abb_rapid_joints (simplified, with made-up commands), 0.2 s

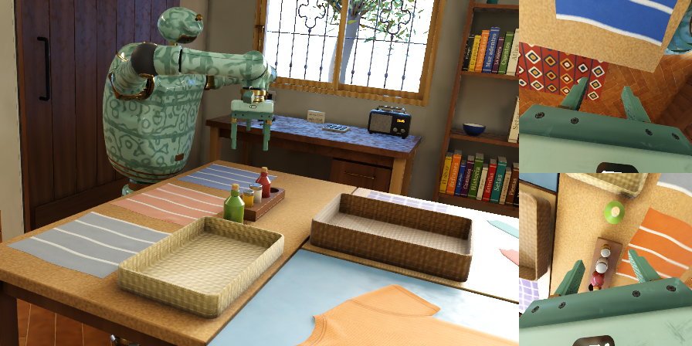R joints 129 45 -115 74 -111 107 -128, 605 -360 221, 6 -8 -99, -87 -50 -1, 76. L joints 112 61 -92 136 133 -110 21, 372 228 155, -1 0 -100, -100 1 1, 60. Torso joints 233. Base. Camera 1133 -1570 505, -36 89 -26, 91 40 8
T_ROB_R: MoveAbsJ [128.5,44.7,-115.2,74.4,-110.5,106.6,-128.0], v10, fine, tool0;
T_ROB_R: g_MoveTo 76.4;
T_ROB_L: MoveAbsJ [111.6,60.8,-92.4,136.5,133.1,-110.4,20.9], v10, fine, tool0;
T_ROB_L: g_MoveTo 59.8;
Set_torso [233.3];
Set_base [0.0,0.0,0.0];

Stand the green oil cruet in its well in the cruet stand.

T_ROB_R: MoveAbsJ [132.6,45.5,-118.3,68.8,-112.1,109.7,-136.8], v300, fine, tool0;
T_ROB_R: g_MoveTo 79.1;
Set_base [0.0,-0.1,0.0];
